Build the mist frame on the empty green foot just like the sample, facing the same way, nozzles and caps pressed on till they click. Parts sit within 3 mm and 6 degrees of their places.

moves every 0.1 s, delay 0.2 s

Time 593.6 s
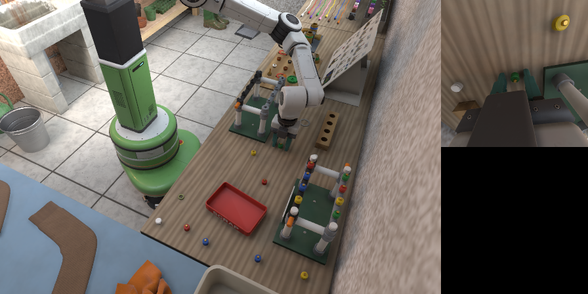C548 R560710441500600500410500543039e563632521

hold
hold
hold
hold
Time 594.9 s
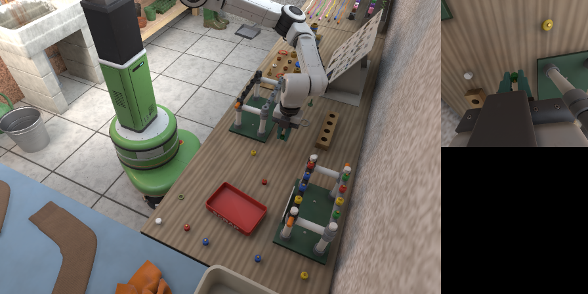C548 R559695441500600500410500543017e566624522

R489453516e506473516
R485457522
R482461528
R480466531
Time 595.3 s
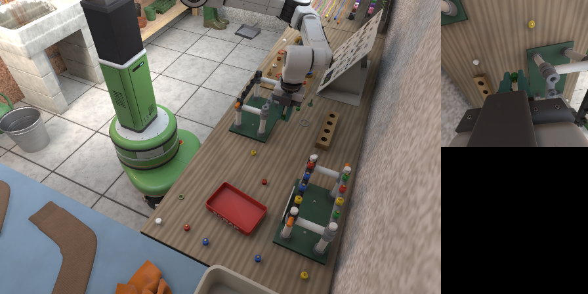C548 R557674445500600500410500543017e569612527

R481475531
R483485527
R489497516
R495506506
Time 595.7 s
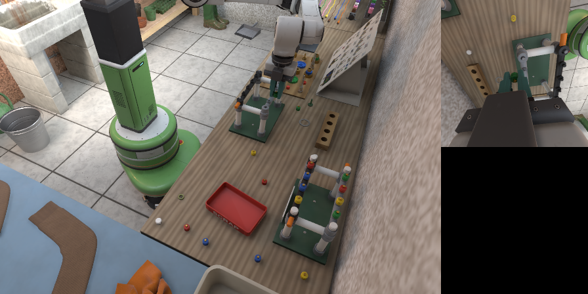C548 R549659458501600500410501543017e569606537

R498507501
R500503500
R500501500
hold
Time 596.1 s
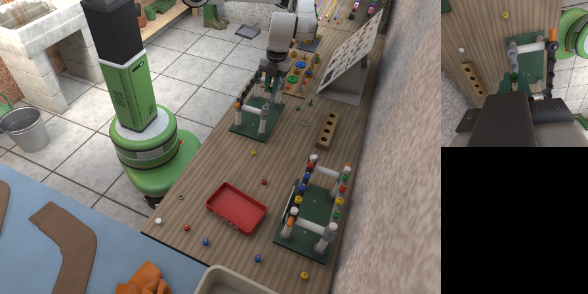C548 R546660462500600500410500543017e569607541

hold
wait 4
R500503500e500499500
R499506500e500500500
R499509500
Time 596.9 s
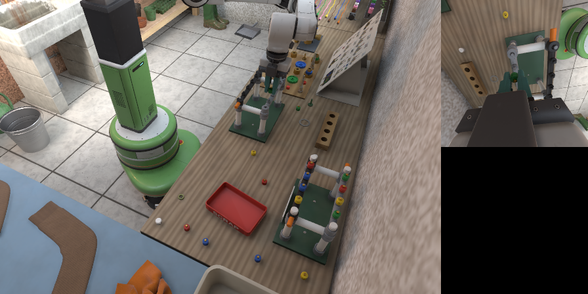C548 R546660462500600500410500543017e569607541

R499511500
R500511500
R500510501
R500509501
